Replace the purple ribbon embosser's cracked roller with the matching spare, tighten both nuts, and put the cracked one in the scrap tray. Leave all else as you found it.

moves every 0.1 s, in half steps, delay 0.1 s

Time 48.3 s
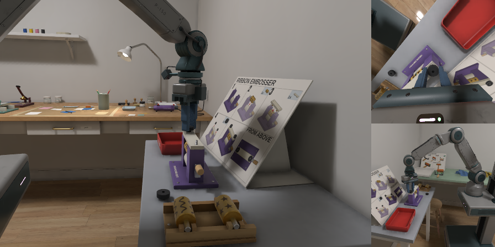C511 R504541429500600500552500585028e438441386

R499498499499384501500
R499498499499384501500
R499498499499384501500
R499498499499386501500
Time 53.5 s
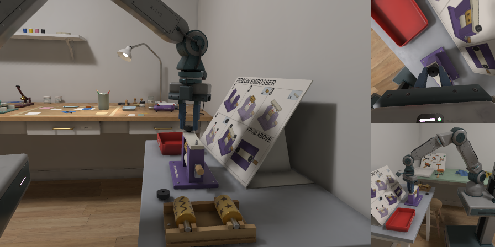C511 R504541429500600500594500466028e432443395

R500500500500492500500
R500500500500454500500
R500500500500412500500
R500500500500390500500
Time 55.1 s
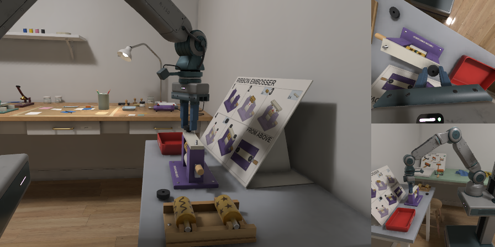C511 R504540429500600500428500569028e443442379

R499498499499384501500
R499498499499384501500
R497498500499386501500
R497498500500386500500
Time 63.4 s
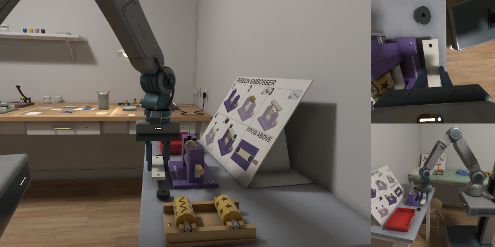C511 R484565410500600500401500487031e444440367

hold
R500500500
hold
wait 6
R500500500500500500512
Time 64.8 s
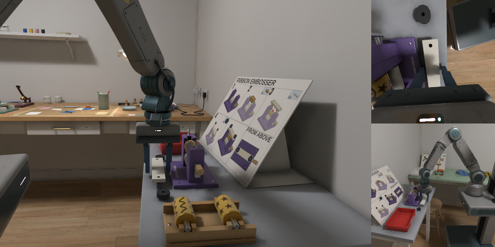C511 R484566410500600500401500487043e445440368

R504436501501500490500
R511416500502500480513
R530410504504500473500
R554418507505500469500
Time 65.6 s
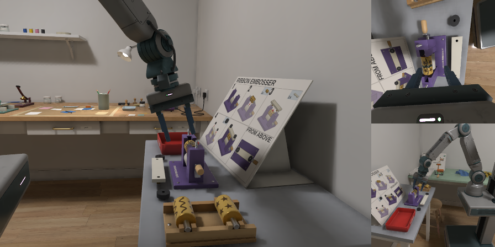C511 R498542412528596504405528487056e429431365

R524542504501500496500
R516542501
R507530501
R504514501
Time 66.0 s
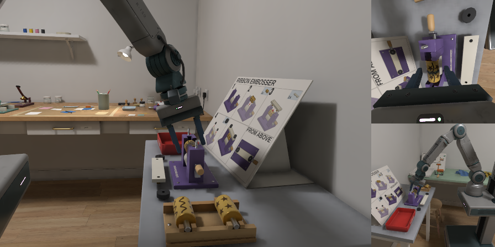C511 R506551413532595505406532487056e436435369

hold
hold
R499500499500500500492
hold
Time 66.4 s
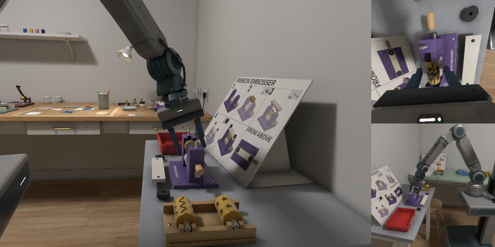C511 R506552413532595505406533487053e437436370

R500502500
R501502501499500501500
hold
hold
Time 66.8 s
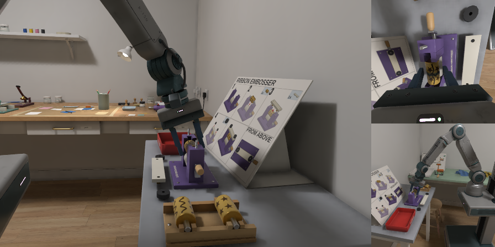C511 R506552413532595504406532487048e437436370

hold
R500500500500500500466
hold
hold
hold
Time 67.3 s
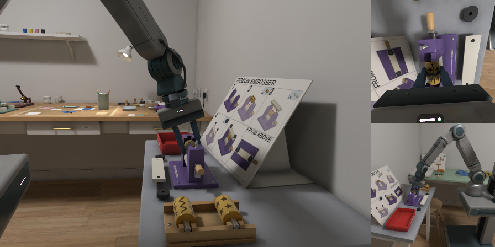C511 R506552413532595504406532487033e438436370

R499490499
R499470499
R500448500
R500432500
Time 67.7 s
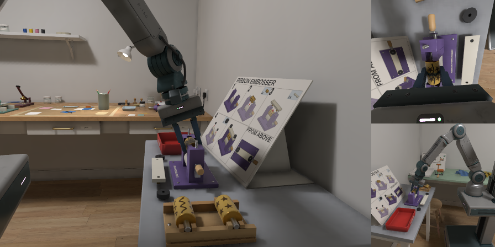C511 R506548413532595504406532487033e436435369

R496428513
R492428537
R487444565
R484472587500498500500
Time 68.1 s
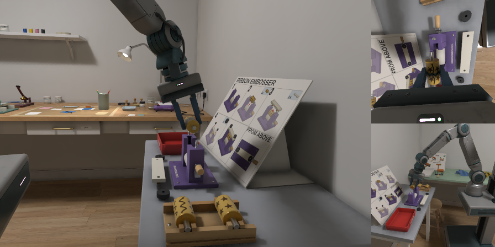C511 R505534418532595504406532487033e431431366

R481494598501496499500
R480500602501496499500
R480498602501496499500
R481498601
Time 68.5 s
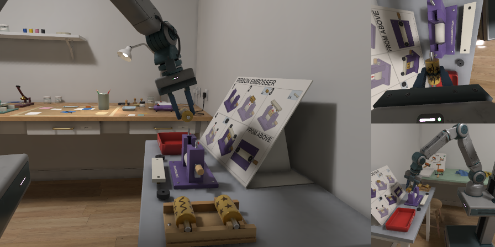C511 R501532438532595505406532485033e432434375

R481500601500496500500
R480500602
R480510599501496499500
R481526592
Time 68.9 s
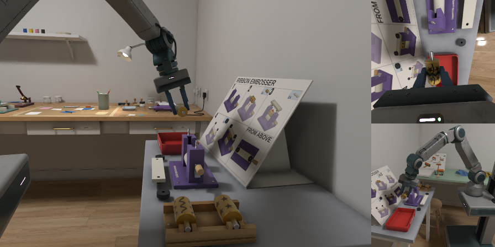C511 R497533460531595506407532483033e436440387

R485548577501498499500
R488572555500498500500
R494578530
R497566511
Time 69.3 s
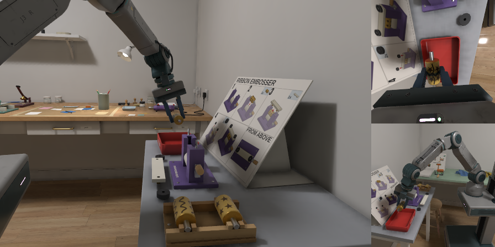C511 R494545474532595506407532481033e439449399

R499542501
R500518497
hold
hold
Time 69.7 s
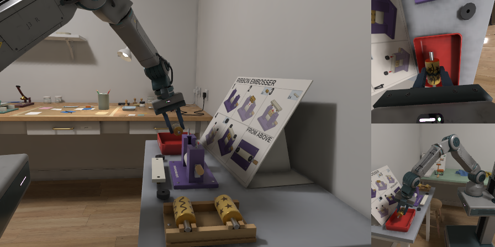C511 R494553475532595506407532481033e441454403

hold
R500522500
R500544500500498497500
R500554500
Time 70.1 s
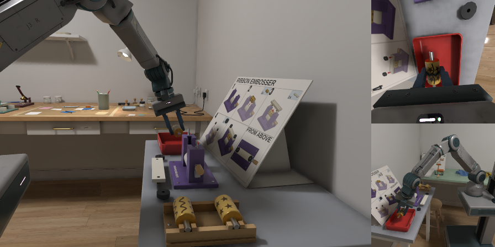C511 R494556475532595506407532481033e441454403

R500542500
R501532499
R500522500
hold
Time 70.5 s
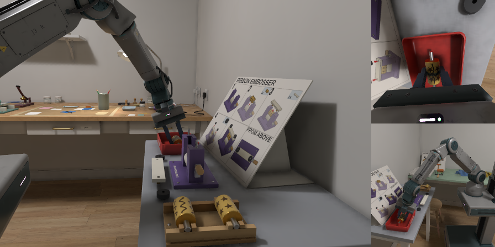C511 R494565475533594507408533481033e442458407

R499502499
hold
hold
R500498500
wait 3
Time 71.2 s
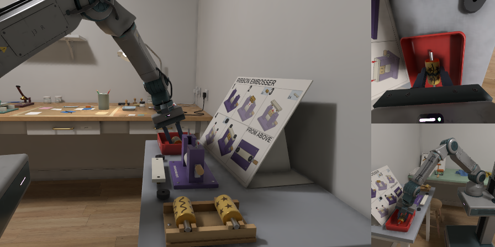C511 R494565475533594507408533481033e442459407

R500500500500500500511
hold
hold
hold
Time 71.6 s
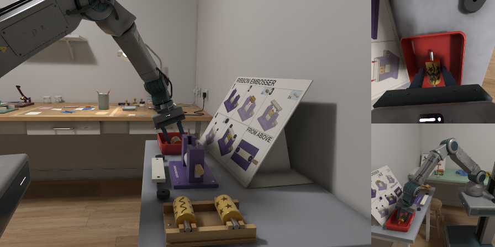C511 R494565475533594507408533481044e442459407

R496492499
R489468497
R484440496
R487412496500502500500
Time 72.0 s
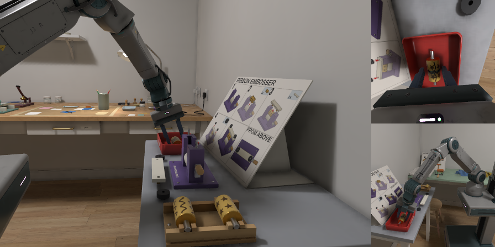C511 R493561475533594507408533481044e441457406

R494398492500502500512
R501392482
R508404460499502501500
R514430430
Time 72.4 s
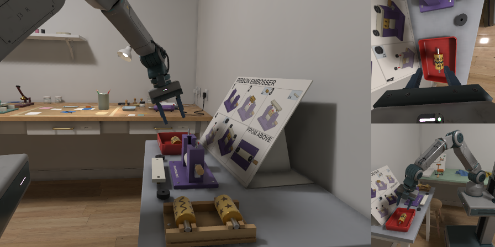C511 R492540472533594507408534481056e436448399

R521458406
R525480393
R524494391500502500500
R523502389
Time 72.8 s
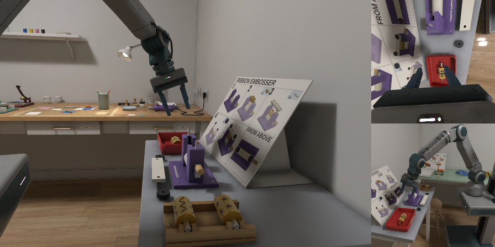C511 R496532453533594506407533482056e433438386

R524500388
R524500388
R523500389499502501500
R523500389
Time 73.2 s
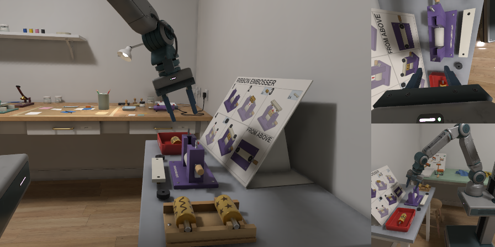C511 R501533429533594506407533483056e429432373

R523500389
R523500389
R523500389500502500500
R523500389
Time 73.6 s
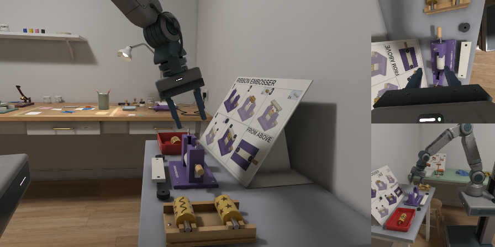C511 R506532406533594506407533484056e426429363

R523500389
R524500391499502501500
R524500391
R523500389
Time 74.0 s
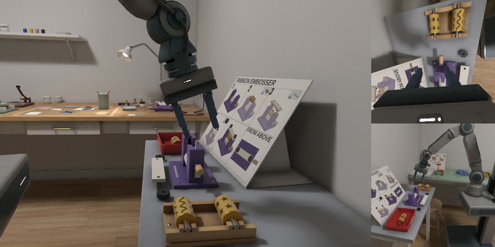C511 R511532383532594505407533485056e424427355

R522508391
R523528398500502500500
R521552415
R513580443500502500500
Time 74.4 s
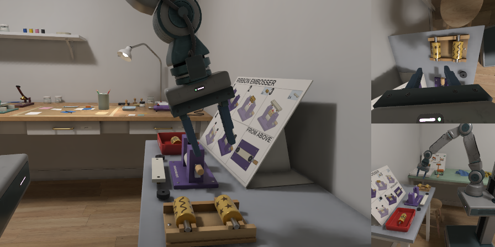C511 R515535363533594505407533485056e426428346

R508590472
R510578493
R510552501
R504524501
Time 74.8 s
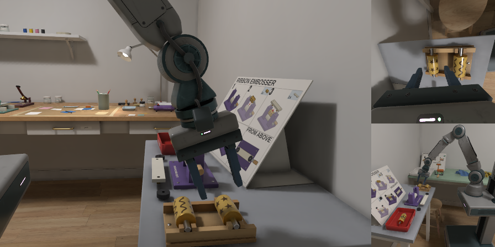C511 R518553355532595505406533486056e437434342

hold
hold
hold
R507514501500502500494
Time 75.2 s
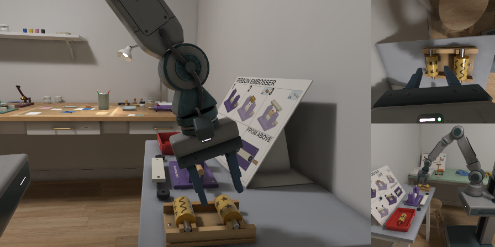C511 R519555355533594505407533486056e439436343

R513526501
R514530503
R510526501
R507524501
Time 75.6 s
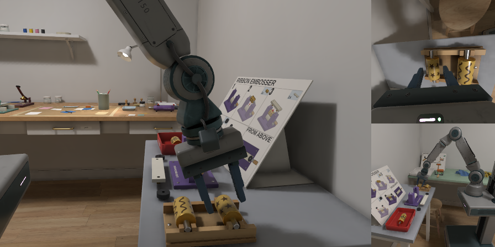C511 R521559355533594504406533487050e443438343

R507522501
R504514501
hold
hold
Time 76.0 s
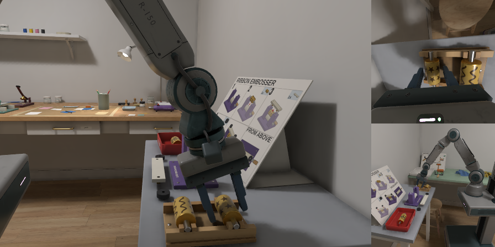C511 R522563356532594504406533487050e446440344

hold
R500498497501502501500
R500496497
R500496497
hold
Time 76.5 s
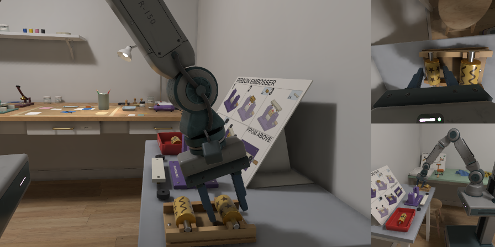C511 R522563355532595505406532488050e446440343

hold
R500500500500500500464
hold
hold
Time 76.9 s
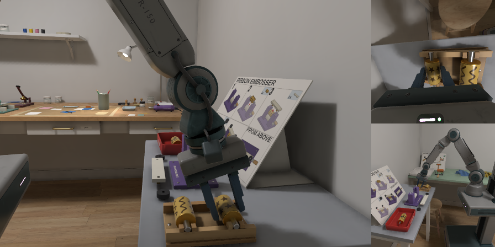C511 R522563355532595504406532488033e446440343

hold
R500496500
R500474500
R500446500
R499414501
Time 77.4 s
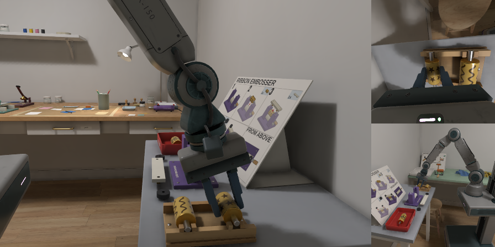C511 R522559355532595504406532488033e445440343

R497396503
R495392520
R490402540
R483432570
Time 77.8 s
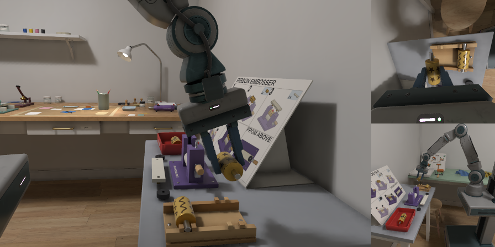C511 R521539358532595505406532488033e433432343

R475460592
R471484605
R470494607
R471498608
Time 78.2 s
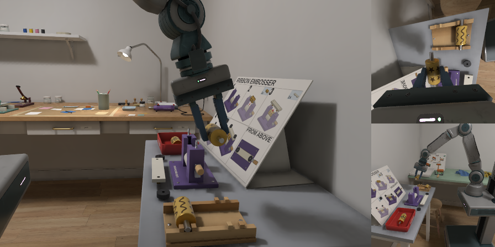C511 R516532377532595504406532488033e427428350

R473498607
R473498607
R473500604
R474514594
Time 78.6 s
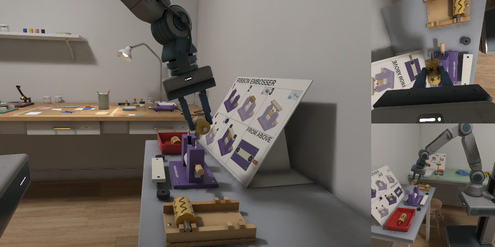C511 R510532400532595504406532488033e427429359

R479530574
R488542541
R496544516
R499528501
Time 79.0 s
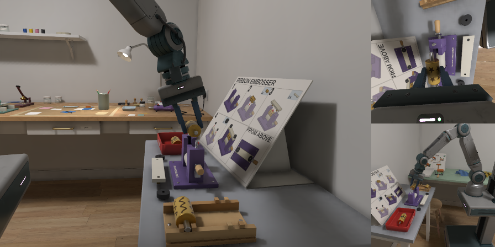C511 R506539413532595504406532488033e430431367

hold
hold
hold
hold
R499512499499500499500
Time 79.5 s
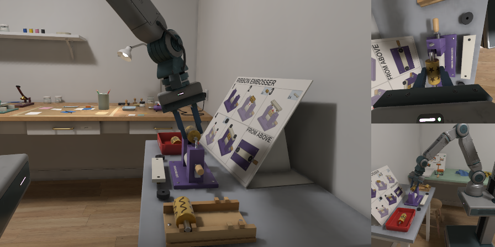C511 R506541413532595505406532488033e432432368

R500524497
R500528500
R500524500
R499524499
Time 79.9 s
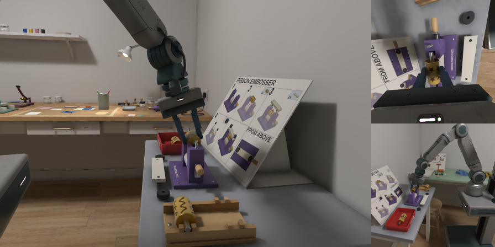C511 R506546413532595504406532488033e434433369

R500524500
R499522501
R499518501
hold
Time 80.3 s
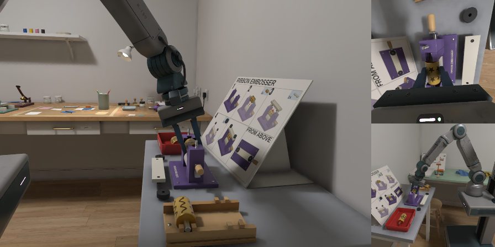C511 R506551413532595504406532488033e436435371

R500504497
hold
hold
R500498500500500500500
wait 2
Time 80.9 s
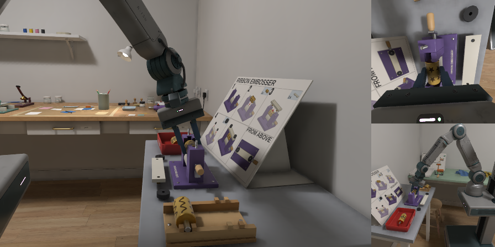C511 R506552413532595504406533488033e436435372

hold
R500500500500500500515
hold
hold
hold
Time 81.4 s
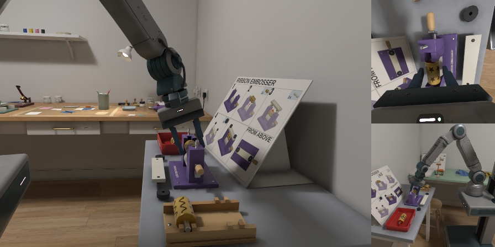C511 R506552413532595504406533488048e436435372

R497494497
R491478497
R476466496500500503500
R450466491497500511500
R429480490496500521500
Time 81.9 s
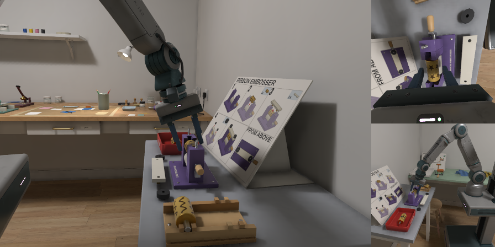C511 R504548412532595504406532488048e433433370

R415504488496500530500
R418530488497500535500
R440556493497500535500
R465568497495500528500
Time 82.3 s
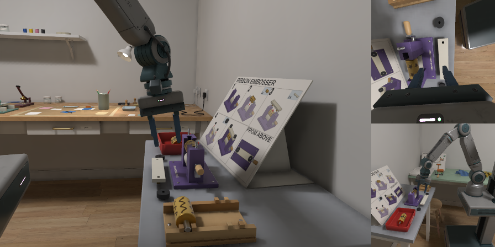C511 R488548410514599502402514487048e430431366

R486560497498500517500
R496540499
R499520499
hold
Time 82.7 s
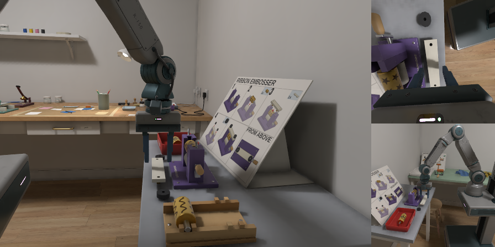C511 R484559410500600500401500487048e440437367

hold
hold
R500512500500498500495
R500522500
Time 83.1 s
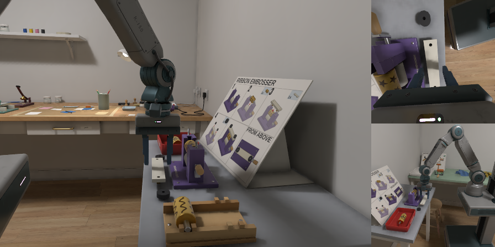C511 R484560410500600500401500487048e440437368

R501528501
R501524501
R500514500
hold
